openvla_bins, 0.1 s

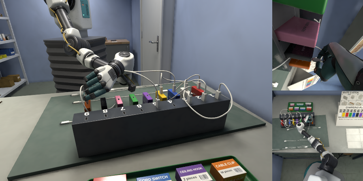R -168 24 492, -83 52 -18, 32 19 -93, 0, tips 16 37 104, 18 57 108, 6 45 63, -10 43 56, -22 42 51. Base. Camera 347, -2 -92 -39

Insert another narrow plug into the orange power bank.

128 128 128 127 128 128 1 128 128 128 128 128 128 128 128 128 128 128 128 128 128 128 128 128 128
